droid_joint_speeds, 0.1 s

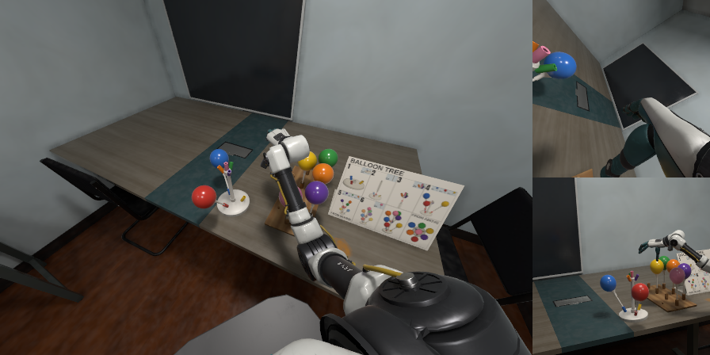R joints 29 12 100 1 -63 -11, 629 -337 318, 47 -31 -83, 88 16 44, 96, tips 16 -12 123, 21 105 125, 4 106 125, -12 107 122, -27 102 104. Torso joints 394. Base. Camera 74 -38 750, 66 -30 -69, -42 -91 0

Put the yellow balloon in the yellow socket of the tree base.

[0.13, 0.19, -0.31, -0.12, -0.19, 0.46, 0.00, 0.000, 0.000, 0.000, 0.000, 0.000, 0.000, 0.000, 0.000, 0.000, 0.000, 0.000, 0.000, 0.000, 0.000, 0.000, 0.000, 0.000, 0.000, 0.00]
